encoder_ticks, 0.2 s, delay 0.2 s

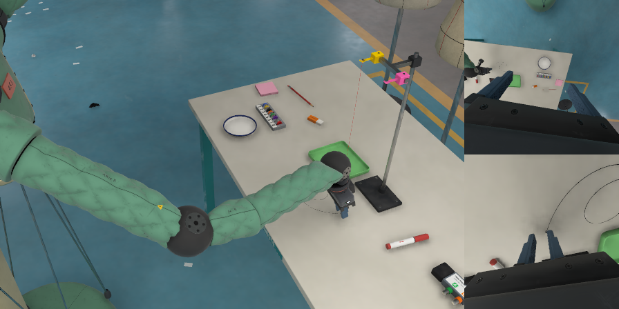R joints 57 27 -63 58 -125 70 -157, 1018 -275 31, 24 2 -97, -6 100 0, 24. L joints 113 45 -90 105 110 -101 62, 725 186 630, 0 0 -100, 0 100 0, 110. Torso joints 876. Camera 396 -1251 1247, 20 72 -66, 96 -28 -1
2699,2359,1332,2706,622,2840,265,24,3331,2559,1029,3241,3294,895,2753,110,876

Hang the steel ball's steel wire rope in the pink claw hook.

2700,2353,1330,2694,620,2836,267,24,3331,2559,1029,3240,3294,895,2752,110,876
